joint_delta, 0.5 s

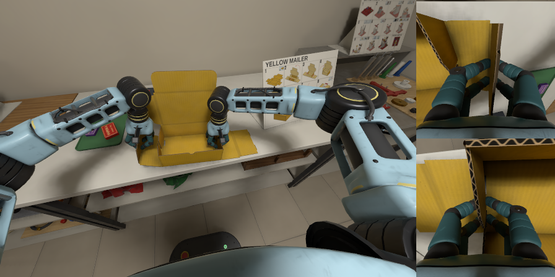R joints 94 33 -104 94 92 -78 -28, 488 -118 22, 0 0 -100, 4 100 0, 0, tips 19 -7 130, 19 5 129, -19 6 130, -19 -6 131. L joints 83 34 -82 93 77 -105 -34, 495 174 76, 0 23 -97, 2 97 23, 0, tips 19 16 129, 19 3 128, -19 3 128, -19 16 129. Torso joints 608. Base. Head -10 50. Camera 127 -13 504, 63 -12 -77, -18 -98 0

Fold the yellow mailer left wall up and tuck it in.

R494498497497498504499500t500519490i500472481m500469478r500533476 L495492522497520517507500t500482492i500523482m500524482r500472485 B500500500
